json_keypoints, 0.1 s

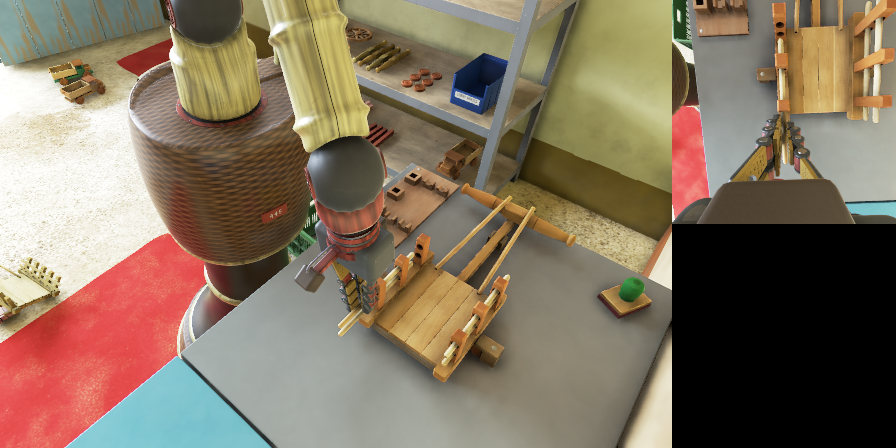R 543 -49 97, -3 17 -99, 98 20 0, 6. Base. Camera 856 -344 689, -56 43 -71, 61 79 0
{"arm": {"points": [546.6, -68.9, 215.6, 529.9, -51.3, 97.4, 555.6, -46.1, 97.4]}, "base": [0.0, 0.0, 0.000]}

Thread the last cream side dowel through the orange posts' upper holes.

{"arm": {"points": [547.0, -69.2, 215.4, 533.3, -51.1, 97.1, 552.9, -47.1, 97.2]}, "base": [-0.1, 0.0, 0.000]}
